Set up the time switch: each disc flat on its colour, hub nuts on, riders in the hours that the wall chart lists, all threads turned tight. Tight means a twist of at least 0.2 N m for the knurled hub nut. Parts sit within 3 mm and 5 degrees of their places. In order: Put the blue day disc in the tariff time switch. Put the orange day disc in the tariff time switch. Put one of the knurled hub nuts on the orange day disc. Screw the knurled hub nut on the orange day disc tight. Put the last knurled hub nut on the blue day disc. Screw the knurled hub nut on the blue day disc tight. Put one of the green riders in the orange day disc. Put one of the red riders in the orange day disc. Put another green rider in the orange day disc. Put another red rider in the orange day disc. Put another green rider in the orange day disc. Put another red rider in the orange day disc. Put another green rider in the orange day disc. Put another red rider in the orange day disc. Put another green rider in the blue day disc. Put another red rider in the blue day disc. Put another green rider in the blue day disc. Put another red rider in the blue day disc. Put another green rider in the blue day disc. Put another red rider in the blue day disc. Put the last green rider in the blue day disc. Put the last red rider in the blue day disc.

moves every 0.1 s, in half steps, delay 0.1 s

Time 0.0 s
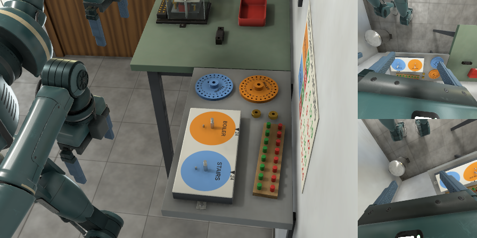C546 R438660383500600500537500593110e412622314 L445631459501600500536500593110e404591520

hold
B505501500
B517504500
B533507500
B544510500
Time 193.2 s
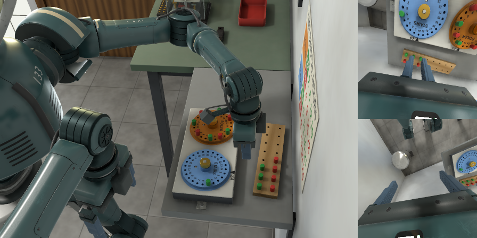C546 R452660352500600500537500593110e418619286 L522693409505600499516500599020e485645476

L572542531
L555550523
L537552515
L519544507
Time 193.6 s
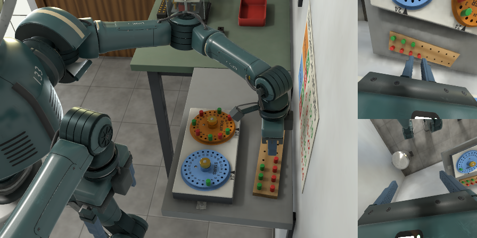C546 R452660352500600500537500593110e418619286 L539702417505600499516500599020e486648473

L506532502
L500518500501500498500
L500510500
L500504500
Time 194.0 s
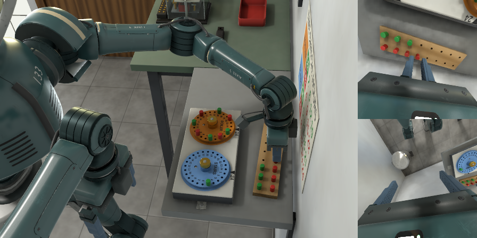C546 R452660352500600500537500593110e418619286 L540708417506600499517500599020e486650472

hold
hold
L500510500
L500522500
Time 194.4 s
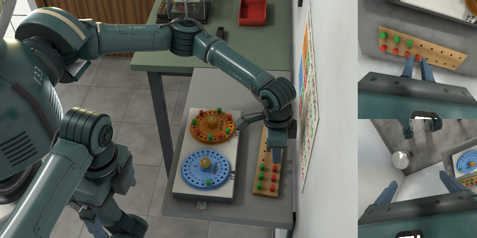C546 R452660352500600500537500593110e418619286 L540709417506600499516500599020e486650472

L500522500
L500516500
hold
L500504500
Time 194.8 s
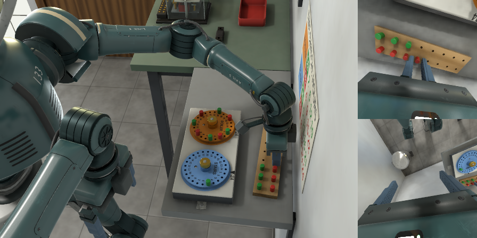C546 R452660352500600500537500593110e418619286 L540713417506600500516499599020e485652471

L500502500500500500487
hold
hold
hold
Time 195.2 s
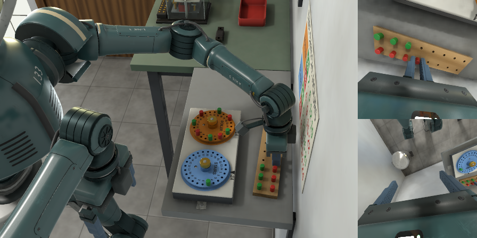C546 R452660352500600500537500593110e418619286 L540714417506600500516499599011e485652471

hold
hold
L500484500
L496468499
L481456493
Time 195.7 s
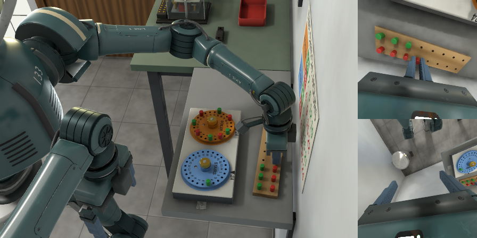C546 R452660352500600500537500593110e418619286 L540711417507600499516500599011e485651472

L462450489
L439454481
L420466474
L412476474
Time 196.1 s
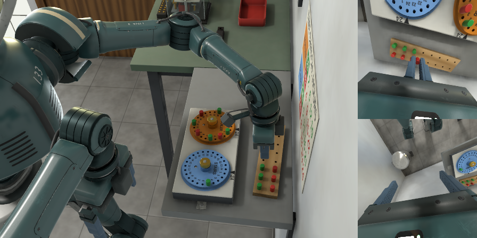C546 R452660352500600500537500593110e418619286 L528701413507600499516500599011e485648477

L410482473
L410490473
L407494470
L407498470
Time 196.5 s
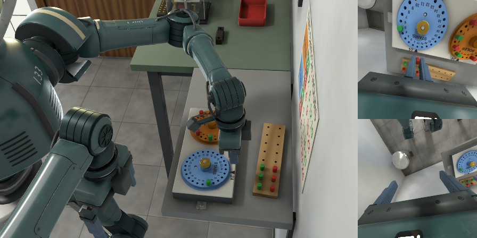C546 R452660352500600500537500593110e418619286 L510698407507600499516500599011e484648479

L410502473
L419506476
L433512479
L454518486
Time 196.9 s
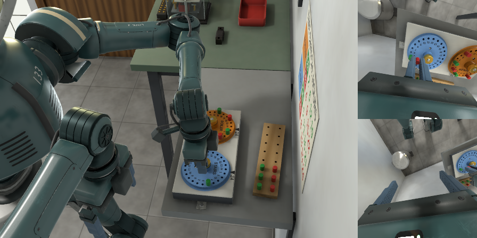C546 R452660352500600500537500593110e418619286 L492698401507600499516500599011e484650477

L474520491
L489516496
L498510499
L500506500
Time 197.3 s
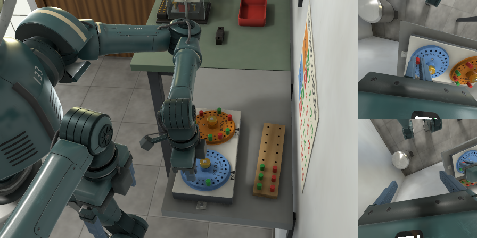C546 R452660352500600500537500593110e418619286 L486702400506600499516500599011e484653475

hold
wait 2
L500502500
L500504500
L500506500
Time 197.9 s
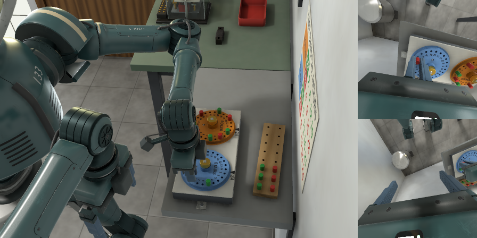C546 R452660352500600500537500593110e418619286 L486703400506600499516500599011e484653475

L500510500
L500512500
L500510500
L502510501
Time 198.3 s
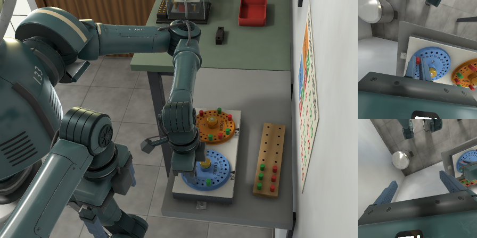C546 R452660352500600500537500593110e418619286 L486705400506600499516500599011e484654475

L502510501
L500508500
hold
hold
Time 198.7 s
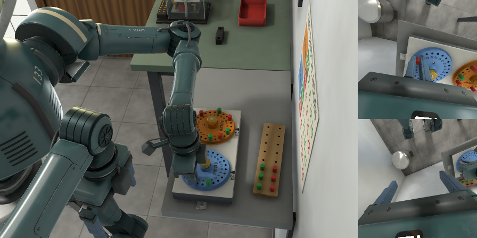C546 R452660352500600500537500593110e418619286 L487707400507600499516500599011e484654475

L500500500
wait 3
L500500500500500500510
L500500500500500500506
hold
hold
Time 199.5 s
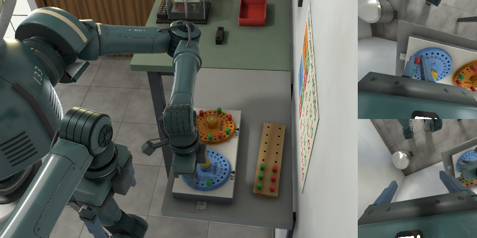C546 R452660352500600500537500593110e418619286 L487707400506600499516500599017e484654475

L500496500
L500482500
L502464501500500500503
L512442502
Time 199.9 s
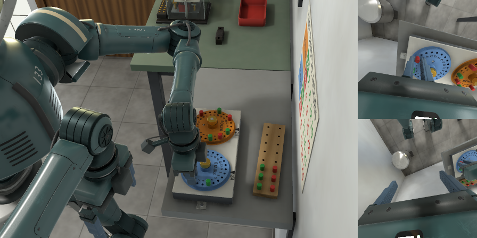C546 R452660352500600500537500593110e418619286 L487702400506600499516500599020e484653475

L529432508
L562444515
L590470522
L601498526
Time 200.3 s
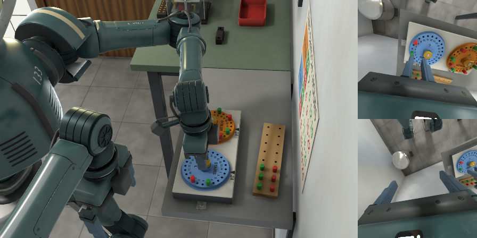C546 R452660352500600500537500593110e418619286 L496691402506600499516500599020e485648476

L603520527
L601536526
L593548524
L580552519
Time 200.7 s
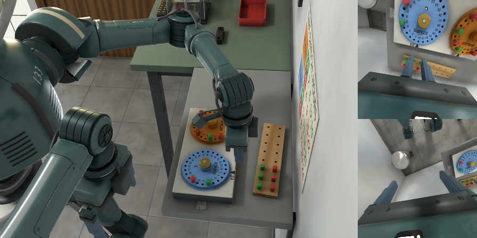C546 R452660352500600500537500593110e418619286 L518696408506600499516500599020e485647477

L564550516
L541542510
L521534505
L508522501
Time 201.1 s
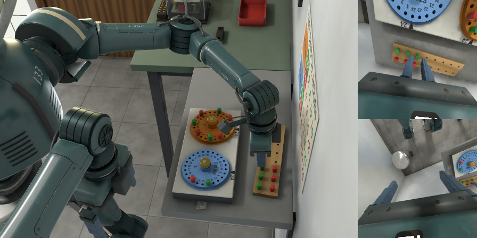C546 R452660352500600500537500593110e418619286 L530706412506600499516500599020e485650474

L502514501
hold
hold
L498502499
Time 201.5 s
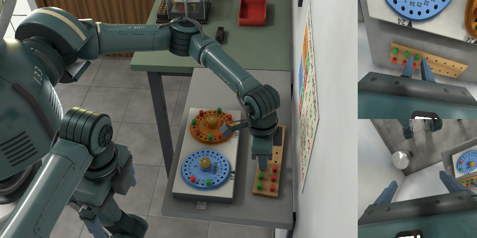C546 R452660352500600500537500593110e418619286 L531709412506600499517499599020e485651474

L498512499
L498522499
L498522499
L500514500
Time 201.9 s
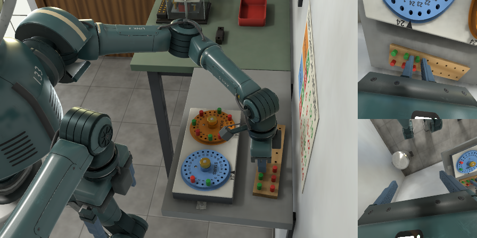C546 R452660352500600500537500593110e418619286 L531712412506600500517499599020e485652473

L500508500
L500506500
hold
hold
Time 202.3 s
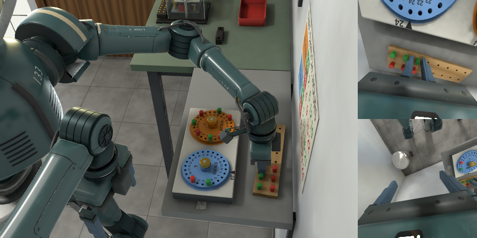C546 R452660352500600500537500593110e418619286 L531714412506600500517499599020e484653473

L500500500500500500487
hold
hold
hold
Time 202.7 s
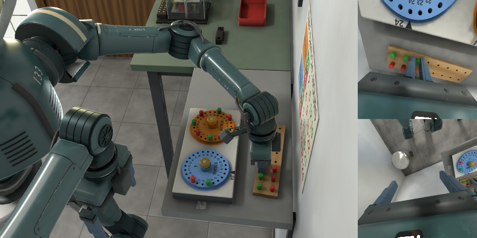C546 R452660352500600500537500593110e418619286 L531714412506600500517499599011e484653473

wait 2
L500482500
L496464499
L479448499
L454442497
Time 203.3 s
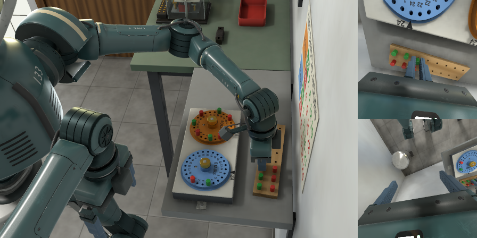C546 R452660352500600500537500593110e418619286 L530709412506600499516500599011e485650475

L429446497
L410454497
L400466495
L394476493
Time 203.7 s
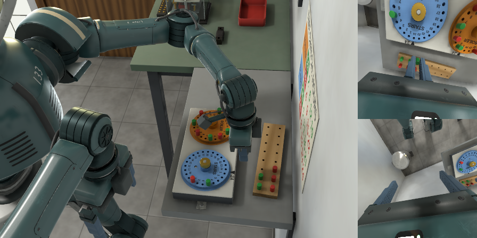C546 R452660352500600500537500593110e418619286 L516698411507600499517500599011e484648480

L392486494
L396498496
L408514496
L425526495
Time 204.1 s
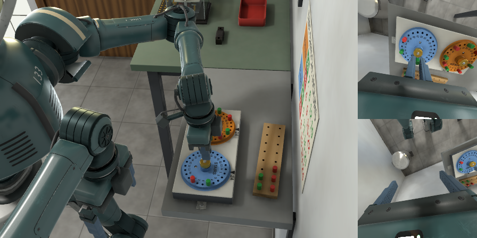C546 R452660352500600500537500593110e418619286 L491695409507600499517500599011e482649484

L453532496
L475530498
L490524499
L498514499
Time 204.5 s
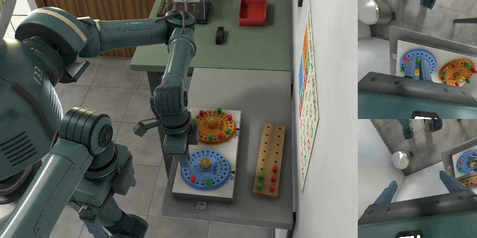C546 R452660352500600500537500593110e418619286 L482701409506600499516500599011e481652483

hold
L500502500
hold
hold
hold
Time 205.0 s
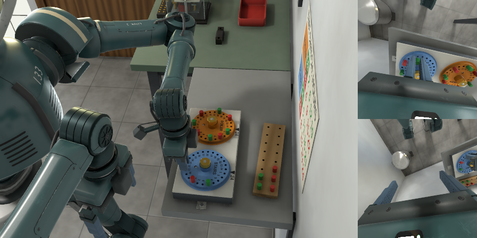C546 R452660352500600500537500593110e418619286 L482703409506600499517500599011e481653483

L500502500
L500506500
L500510500
L500510500
L500510500
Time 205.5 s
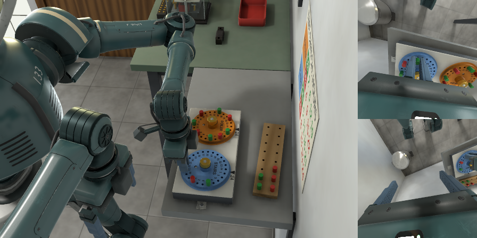C546 R452660352500600500537500593110e418619286 L482704409506600499517500599011e481653484

L500510500
L500512500
L500510500
hold
